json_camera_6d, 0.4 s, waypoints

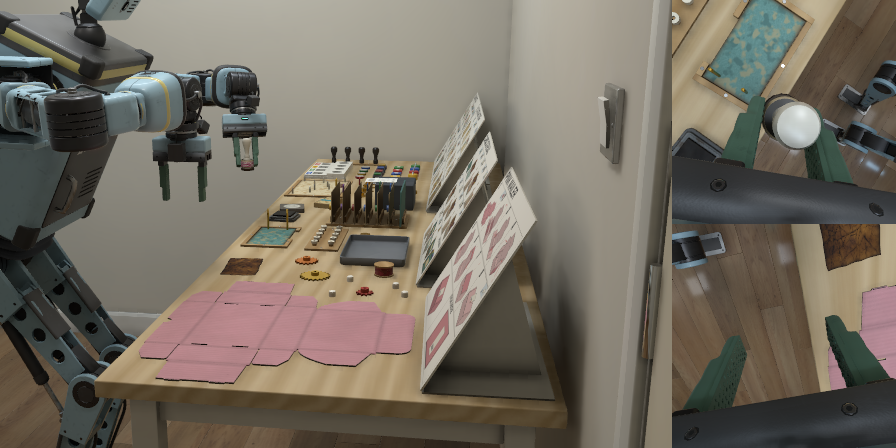R -316 -61 1729, 0 97 24, 99 3 -13, 66. L -226 -158 2107, 9 97 -23, -98 5 -20, 32. Base. Camera 533, 0 -97 -24
{"right": {"position": [-0.316, -0.061, 1.729], "rotation": [0.135, -0.238, 0.962, 0.991, 0.031, -0.131], "gripper": 0.066}, "left": {"position": [-0.226, -0.158, 2.107], "rotation": [0.181, -0.244, -0.953, -0.979, 0.049, -0.199], "gripper": 0.032}, "base": [0.000, 0.000, 0.000]}

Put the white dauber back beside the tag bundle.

{"right": {"position": [-0.315, -0.061, 1.731], "rotation": [0.135, -0.236, 0.962, 0.991, 0.032, -0.131], "gripper": 0.066}, "left": {"position": [-0.224, -0.158, 2.109], "rotation": [0.181, -0.244, -0.953, -0.979, 0.046, -0.198], "gripper": 0.026}, "base": [0.013, 0.034, 0.000]}
